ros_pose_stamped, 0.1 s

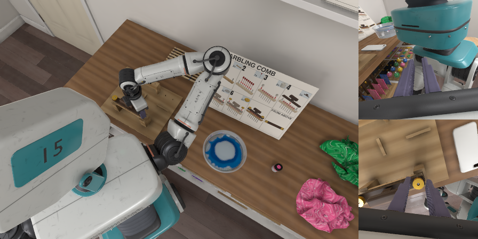R 312 -228 125, -1 0 -100, -100 -3 1, 35. L 234 115 94, -70 -67 -25, -69 72 1, 17. Base. Camera -125 -171 993, 34 -20 -92, -51 -86 0
right_pose: {position: {x: 0.3122, y: -0.2279, z: 0.1249}, orientation: {x: 0.717, y: -0.697, z: -0.003, w: 0.003}}
right_gripper: {position: 0.0346}
left_pose: {position: {x: 0.2341, y: 0.1146, z: 0.0941}, orientation: {x: 0.296, y: -0.733, z: 0.226, w: 0.569}}
left_gripper: {position: 0.0175}
base: {forward: 0.0000, left: 0.0000, turn_left: 0.000}

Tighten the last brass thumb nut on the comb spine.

right_pose: {position: {x: 0.3121, y: -0.2281, z: 0.1248}, orientation: {x: 0.664, y: -0.748, z: -0.003, w: 0.002}}
right_gripper: {position: 0.0395}
left_pose: {position: {x: 0.2342, y: 0.1143, z: 0.0941}, orientation: {x: 0.297, y: -0.733, z: 0.226, w: 0.568}}
